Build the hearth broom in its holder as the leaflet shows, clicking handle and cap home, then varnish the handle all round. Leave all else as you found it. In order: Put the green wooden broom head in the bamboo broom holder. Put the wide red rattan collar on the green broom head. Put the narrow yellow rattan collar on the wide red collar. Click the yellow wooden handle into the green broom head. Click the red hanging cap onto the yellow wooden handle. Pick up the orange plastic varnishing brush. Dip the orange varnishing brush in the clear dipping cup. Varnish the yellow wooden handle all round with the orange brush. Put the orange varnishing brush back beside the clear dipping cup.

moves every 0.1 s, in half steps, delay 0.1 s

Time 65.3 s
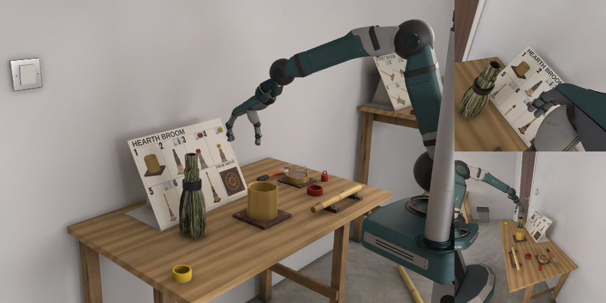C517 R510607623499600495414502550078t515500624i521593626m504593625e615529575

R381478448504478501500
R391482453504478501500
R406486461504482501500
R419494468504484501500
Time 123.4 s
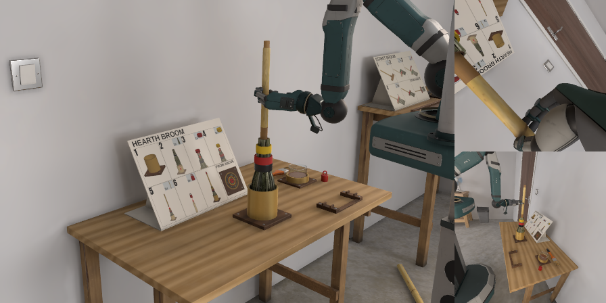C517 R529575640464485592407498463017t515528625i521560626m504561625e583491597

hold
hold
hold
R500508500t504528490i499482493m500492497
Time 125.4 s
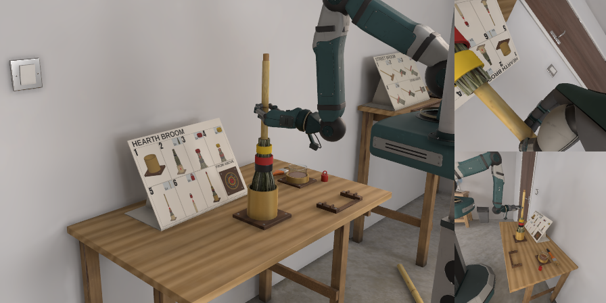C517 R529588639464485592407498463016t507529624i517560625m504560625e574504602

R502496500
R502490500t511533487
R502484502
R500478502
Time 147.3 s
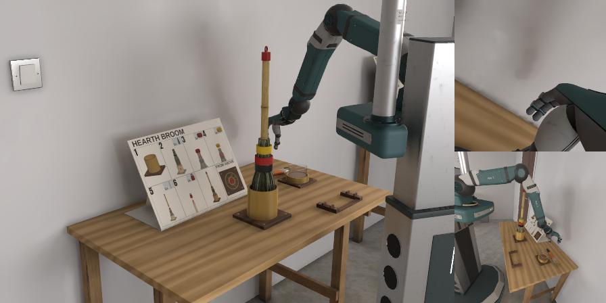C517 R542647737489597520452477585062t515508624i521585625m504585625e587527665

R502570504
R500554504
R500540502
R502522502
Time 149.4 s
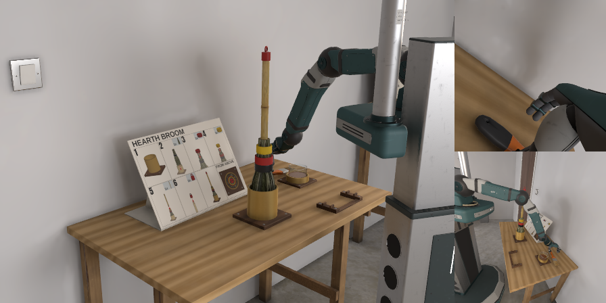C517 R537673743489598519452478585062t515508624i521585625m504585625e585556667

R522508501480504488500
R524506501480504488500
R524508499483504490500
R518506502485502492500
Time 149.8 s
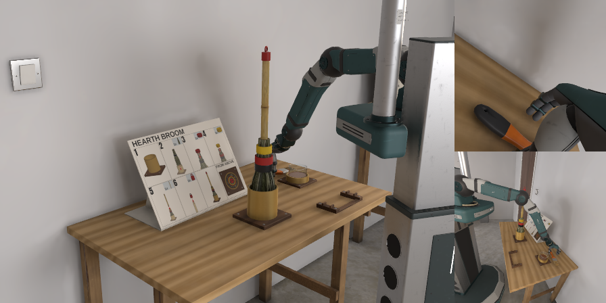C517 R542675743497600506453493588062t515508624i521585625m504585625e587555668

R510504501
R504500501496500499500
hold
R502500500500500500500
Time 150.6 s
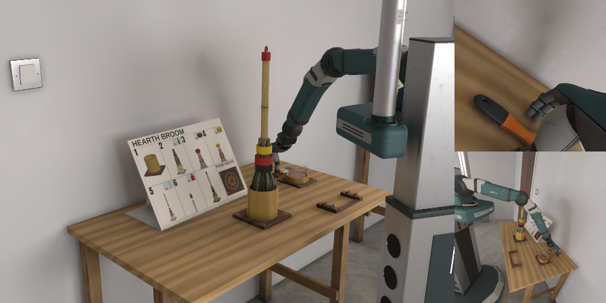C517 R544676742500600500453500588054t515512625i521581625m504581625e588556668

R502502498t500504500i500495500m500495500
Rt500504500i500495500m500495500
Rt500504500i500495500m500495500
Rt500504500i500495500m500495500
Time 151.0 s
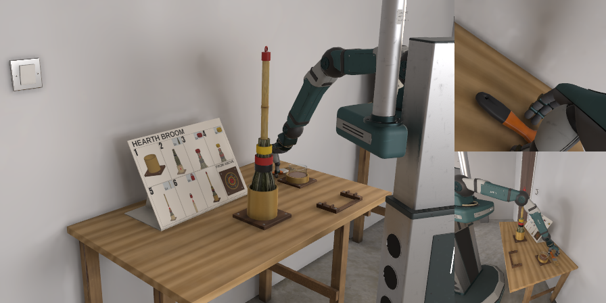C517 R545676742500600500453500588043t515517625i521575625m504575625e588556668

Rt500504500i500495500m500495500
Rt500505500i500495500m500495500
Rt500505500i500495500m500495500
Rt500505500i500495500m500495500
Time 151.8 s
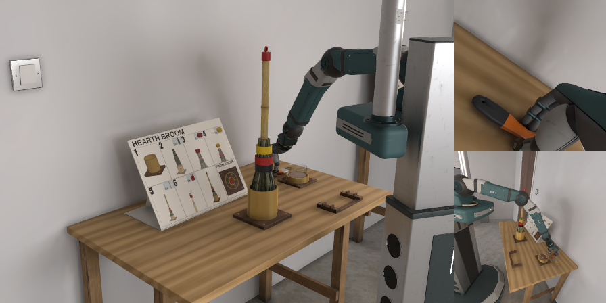C517 R545676742500600500453500588022t515526625i521563626m504563625e588556668

Rt500501500i500494500m500500499
Ri500494500
Rt500506498i500497498m500498499
Rt501514496i500494497m500495499
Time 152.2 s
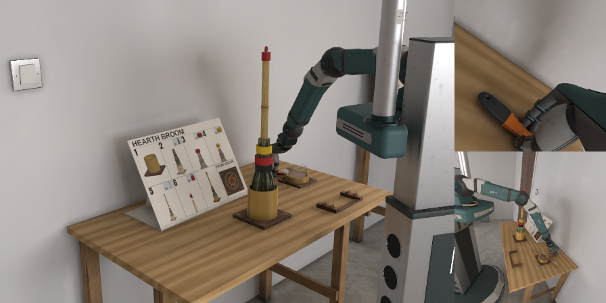C517 R545676742500600500453500588016t515528625i521557626m504561625e588556668

Rt501520494i499491496m500493498
Ri499490496
Ri499489496
hold
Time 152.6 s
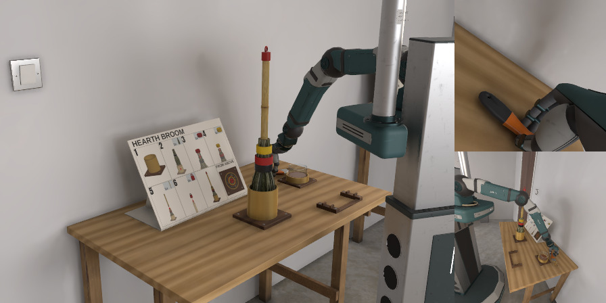C517 R545676742500600500453500588012t515531624i521558625m504560625e588556668

hold
R500476500
R500448500500502502500
R504422500503510512500
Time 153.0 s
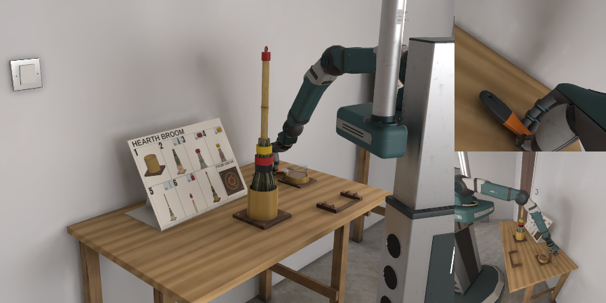C517 R544673742500600500453499588012t515531624i521557625m504560625e588554668

R514412496507522521500
R523404487510532535500
R531402474509540543500
R537394459508542549500
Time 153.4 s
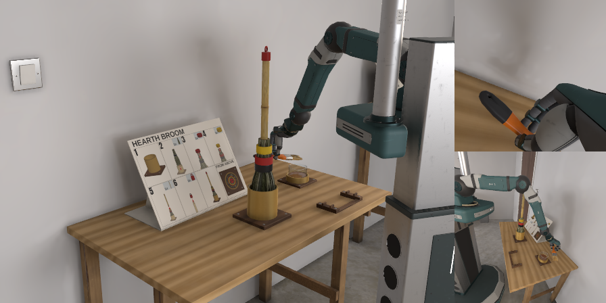C517 R548652740478597509475485596012t515531624i521557625m504559625e590530667

R540390449504542552500
R543388440503540554500
R544388436503536556500
R544392434503534558500
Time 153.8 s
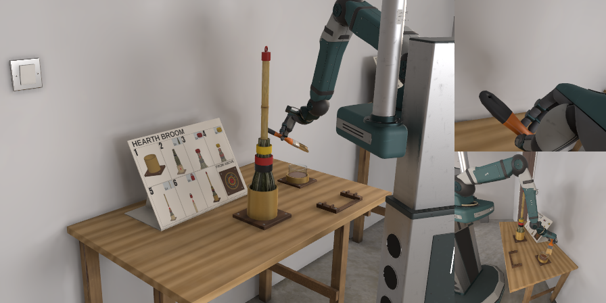C517 R554631730451585521505479598012t515531624i521557625m504559625e594515663

R542398434501532558500
R542410436502530560500
R543428440502528562500
R540472453506524564500
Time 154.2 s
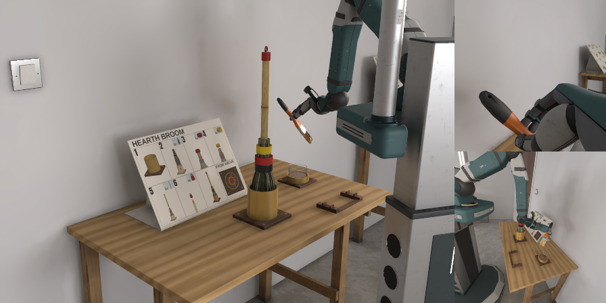C517 R563610717427559536535486593012t515531624i521557625m504559625e599500657

R538520467508520562500
R531572490511516553500
R523604507511512543500
R520610514512508535500t502517495m500493498
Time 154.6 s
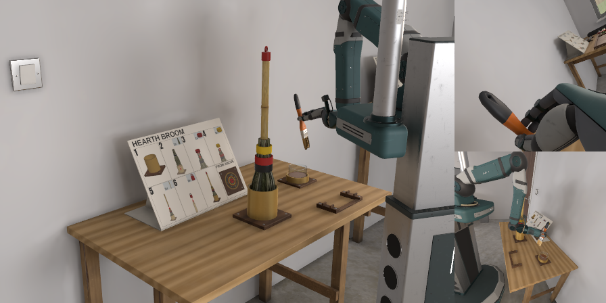C517 R570615713416525549550498587012t515531624i521557625m504559625e599513664

R520592512512506529500
R519558504509506527500
R516526496505504526500
R512506497502502516500
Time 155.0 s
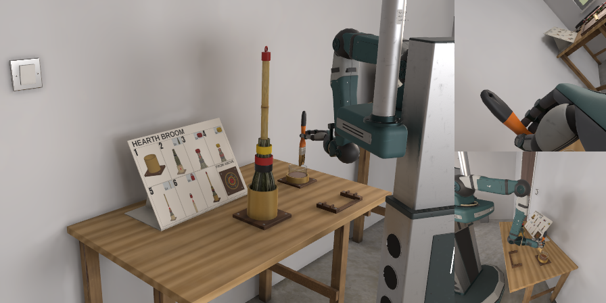C517 R573630714416501554554503584012t516531624i521557625m504559625e598544673

hold
hold
R500500500
B501500500
B509500500
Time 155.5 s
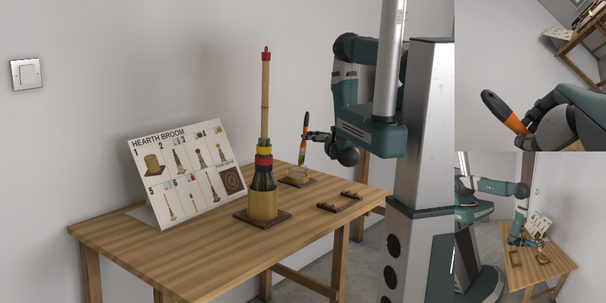C517 R574630714416499554554505584012t516531624i521557625m504559625e598545673

B521500500
B529500499
B525500498
hold
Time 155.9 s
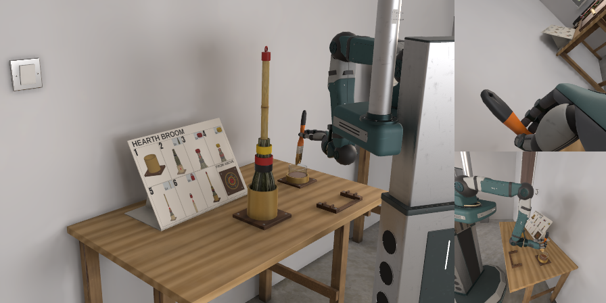C517 R571630721416499554554505584012t516531624i521557625m504559625e596544679

hold
Rt500517495m501493497
hold
hold
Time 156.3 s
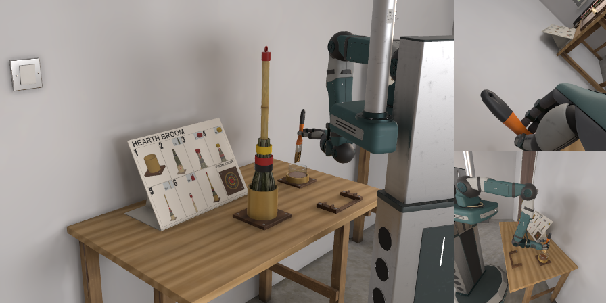C517 R571630723416499554554505584012t516531624i521557625m504559625e595544682

hold
hold
hold
hold
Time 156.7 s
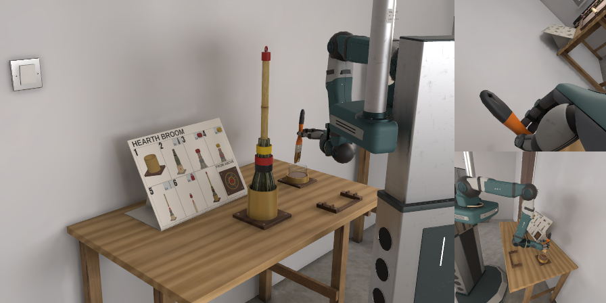C517 R571630724416499554554505584012t516531624i521557625m504559625e595544682

hold
R500506500505500493500
R498516502508500487500
R498530502506500487500
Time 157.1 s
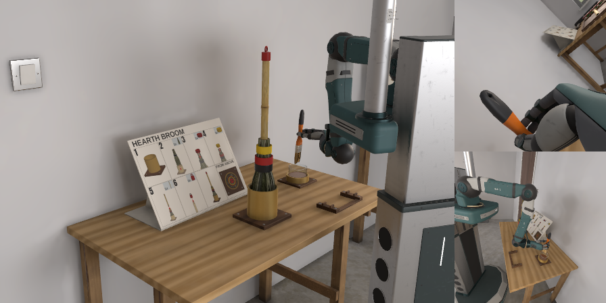C517 R571631724416500554554501584012t516531624i521557625m504559625e595545682

R498540500503500492500
R500544500
R500540500
R502532500
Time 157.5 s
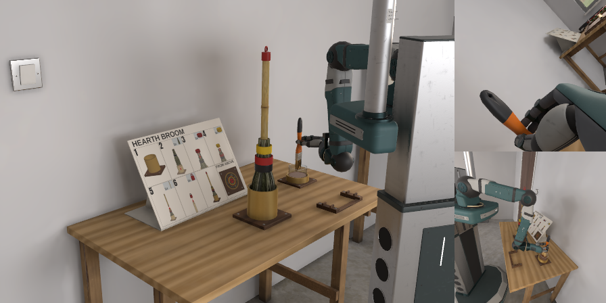C517 R570639724416503554554496584012t516531624i521557625m504559625e595552682

R502524500
R502520500
R500518500m500493496
R500512500
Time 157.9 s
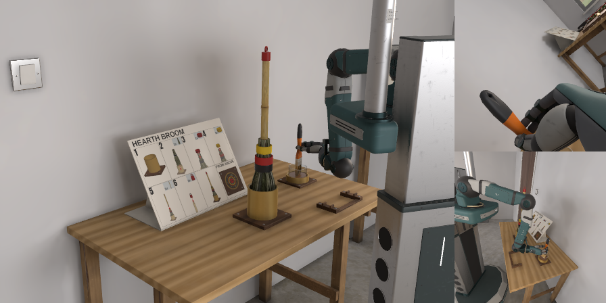C517 R571644724416503554554496584012t516531625i521557625m504558625e595559682

R500506500
R500500500
R500494500
R500486500
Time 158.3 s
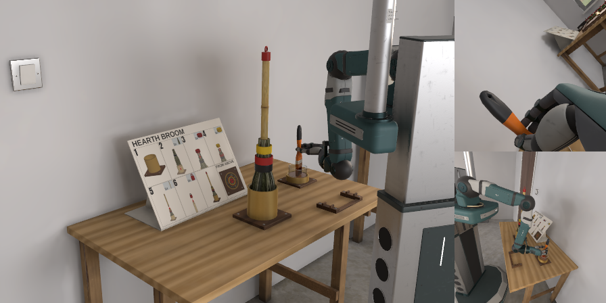C517 R571645724416503554554497584012t516531625i521557625m504558625e595559682

R500480500
R500478500
R500476500
R500466500
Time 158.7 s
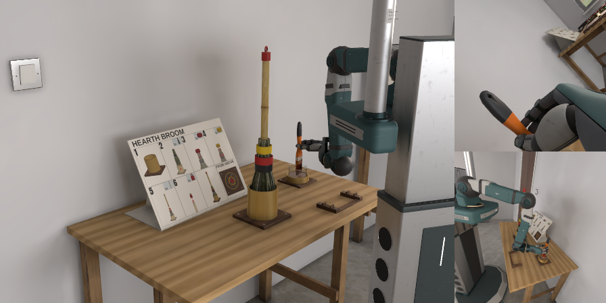C517 R571641724416503554554497584012t516531625i521557625m504558625e595556682

R500456500
R498448498500500498500
R491444493500498496500
R473440477494492487500
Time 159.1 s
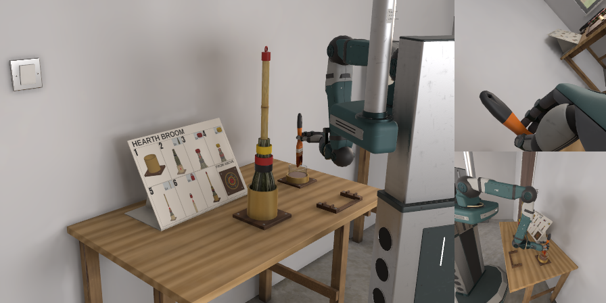C517 R570632724416505554554496584012t516531625i521557625m504558625e595548683

R451434460489486475500
R431428444484478466500
R417426434481472458500
R408426427480468454500
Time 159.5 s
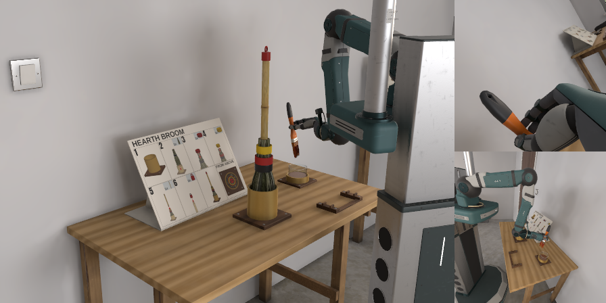C517 R558618713413529540541495591012t516531625i521557625m504558624e589519673

R404426425480464454500
R402426426480462454500
R400426426482460454500
R400424426482458454500
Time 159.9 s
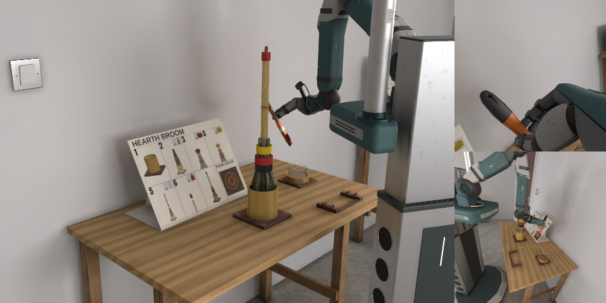C517 R539604697421560513515498599012t516531625i521557625m504558624e588489650

R400424426484456456500
R400422424484456456500
R402420424485456458500
R403420421485456458500
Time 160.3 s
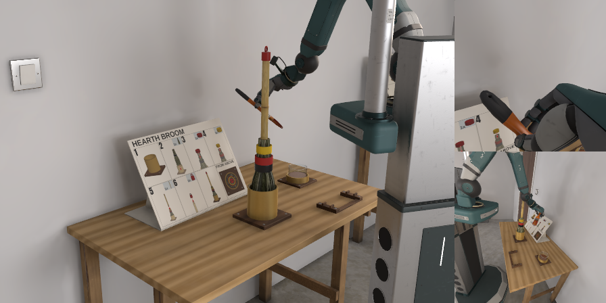C517 R523592684440579488489507599012t516531625i521557625m504558624e594476633

R405420417485456460500
R406420413485456460500
R410422410487458459500
R417424404487458461500
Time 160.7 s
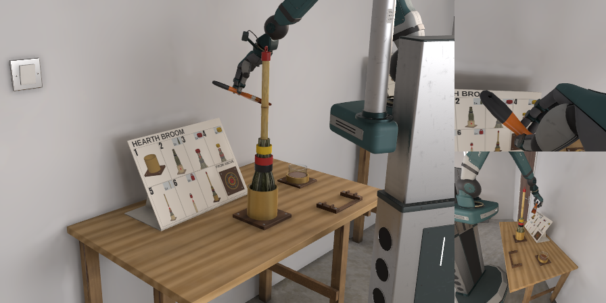C517 R507576667472590466465524591012t516531625i521557625m504558624e596472622

R427426398487460461500
R440430391485464462500
R454434387487468463500
R472444391490472467500
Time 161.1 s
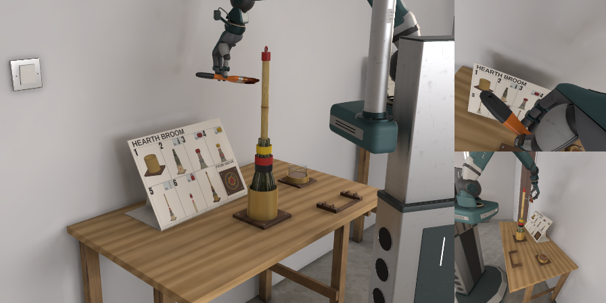C517 R495562646508589454451543576012t516531625i521557625m504558624e588474619

R488452401490476471500
R504462417493482477500
R514470434496488480500
R523480459496494486500
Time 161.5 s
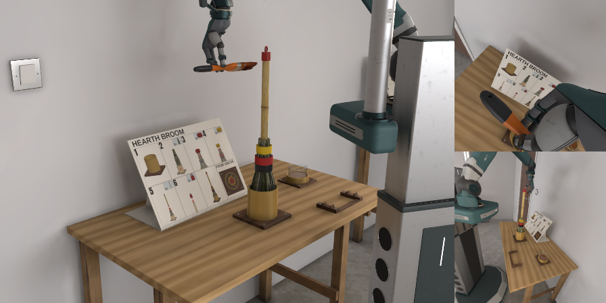C517 R496552626532582452450557565012t516531625i521557625m504558624e582477613

R526488483497500490500
R518494498
R508498501500500498500
hold
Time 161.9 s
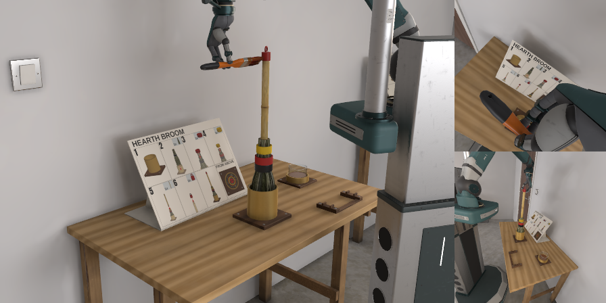C517 R500550623536580452452560564012t516531625i521557625m504558624e583476612

hold
R513502508
R528506515500498500500
R535504520
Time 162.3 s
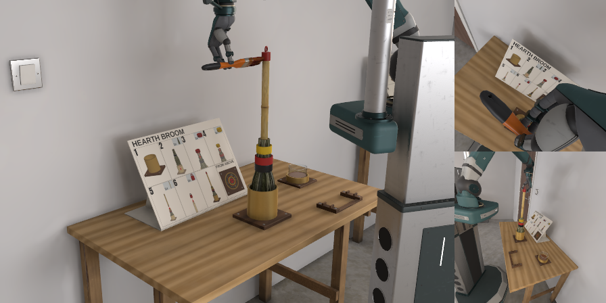C517 R501550624536580452452560564012t516531625i521557625m504558624e584475612

R531502518
R522502511
R515508504
R516520496500502500500
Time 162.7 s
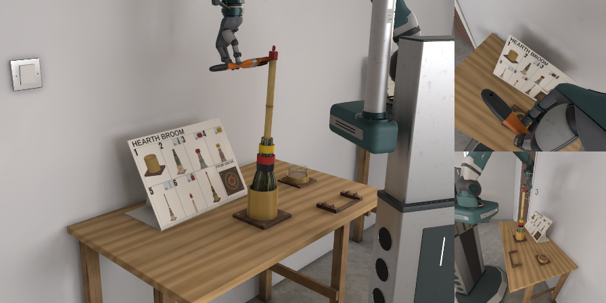C517 R506551627536580452452560564012t517531625i521557625m504558624e588473613

R519530492500504500500
R515536492t498516495i499490496
R508540497
R502554500
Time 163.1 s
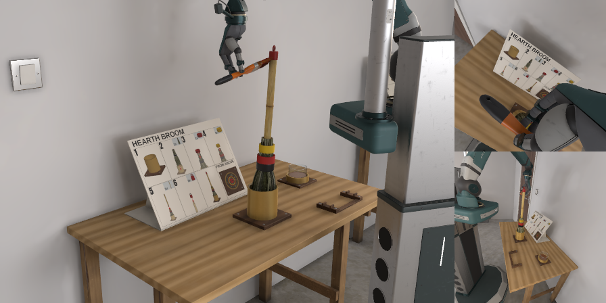C517 R509558625536580452453560564011t517531625i521558625m504557624e589473612

R498568500
R498576498
R498576496t497517495i500489496
R498576496
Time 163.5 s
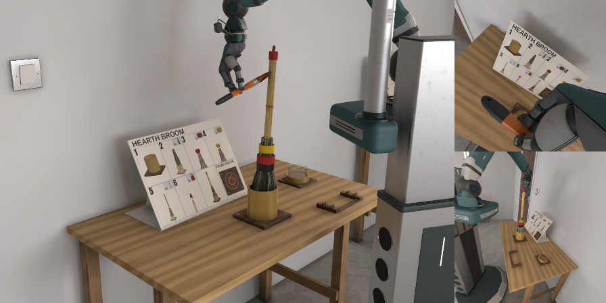C517 R508573625536580451453560564011t517531625i520558625m504557623e583476614

R498576498
R498578498
R498578498
R496578497
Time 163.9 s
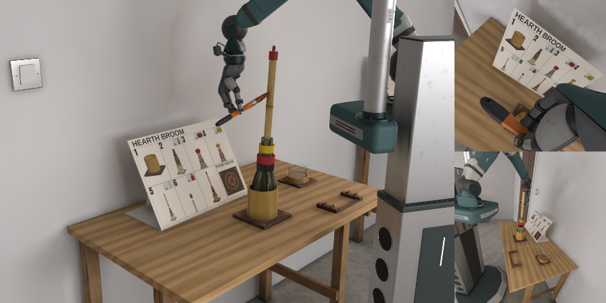C517 R507589625536580451453560564011t516531625i521557625m504557623e577480615

R498578496
R498578498
R498574498
R498560498
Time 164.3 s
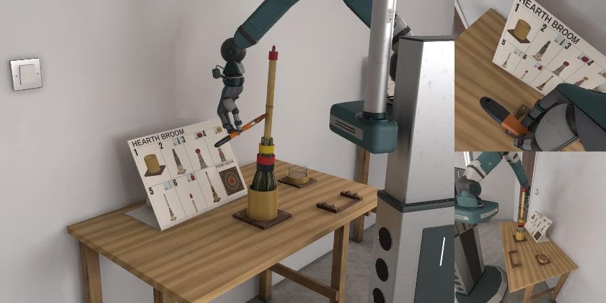C517 R507604624536580451453560564011t516531625i521557625m504557623e569487617

R498546498
R500528500
R498516498
R489496491t497517494
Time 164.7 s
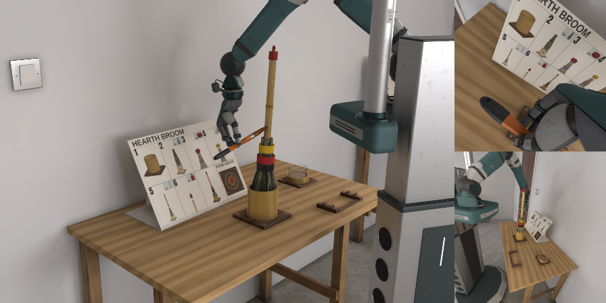C517 R506611624536580451453560564011t516531625i521557625m504557624e566490617

R478482485
R471472481
R467470482
R461462497500502502500
